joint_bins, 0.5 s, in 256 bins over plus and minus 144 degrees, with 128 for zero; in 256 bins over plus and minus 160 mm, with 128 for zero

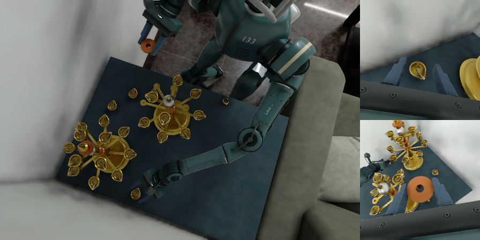R joints 135 45 -85 125 -91 90 77, 409 -134 391, 76 5 -65, 7 -100 0, 47. L joints 81 20 -95 45 -121 24 35, 792 178 70, 83 -16 -53, -19 -98 0, 54. Torso joints 238. Base. Camera 596 225 1120, -13 -15 -98, -74 68 0

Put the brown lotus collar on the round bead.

125 106 125 113 122 126 135 87 128 128 128 128 128 128 128 126 128 128 128 128
